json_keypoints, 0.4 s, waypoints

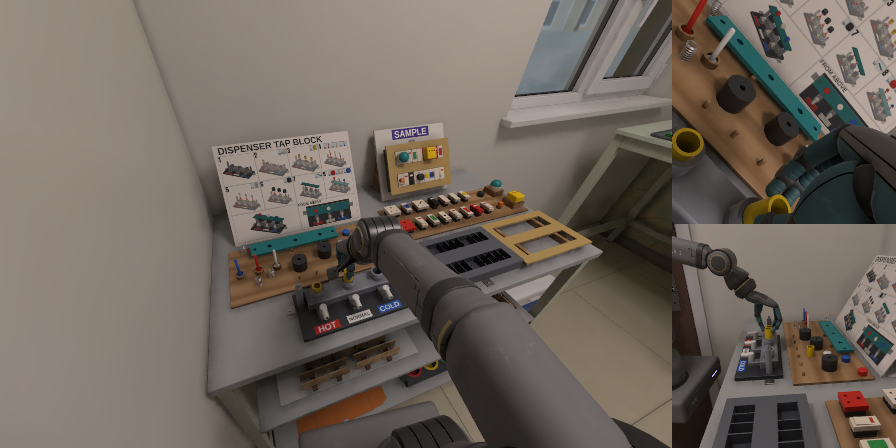R 408 40 89, 0 -3 -100, 99 14 -1, 14, tips 12 26 105, 17 51 105, 3 54 106. Camera 24 142 539, 77 -15 -62, -20 -98 0
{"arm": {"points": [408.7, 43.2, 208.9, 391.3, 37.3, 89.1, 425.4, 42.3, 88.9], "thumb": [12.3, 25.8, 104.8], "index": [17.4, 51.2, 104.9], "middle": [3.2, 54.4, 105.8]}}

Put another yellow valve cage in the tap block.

{"arm": {"points": [409.2, 42.7, 197.3, 398.8, 38.0, 77.5, 418.6, 40.9, 77.3], "thumb": [12.0, 31.7, 103.4], "index": [17.2, 49.3, 104.4], "middle": [3.9, 50.3, 103.8]}}
